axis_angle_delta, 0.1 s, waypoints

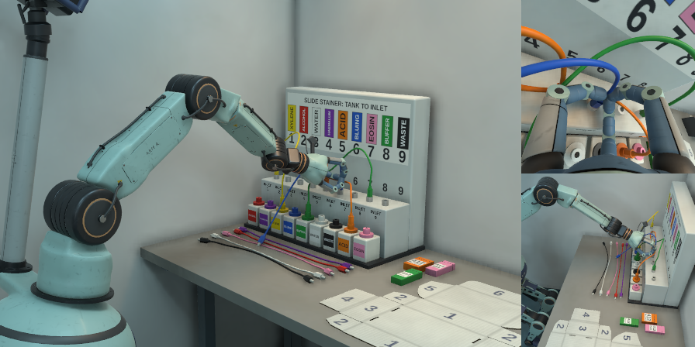R 789 43 197, 91 -20 -38, -20 -98 4, 0, tips 0 -11 131, 6 3 132, -4 4 131. Base. Camera -595 -1218 610, 63 75 -21, 76 -65 0

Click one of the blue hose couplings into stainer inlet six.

position: -0.1 0.1 -1.0; rotation: -0.18 0.91 0.37 1.2; gripper: 0.6; thumb: 0.0 1.3 -0.9; index: -1.8 -1.1 -1.6; middle: 1.6 -1.1 -1.5
base: 0.0 0.0 0.0
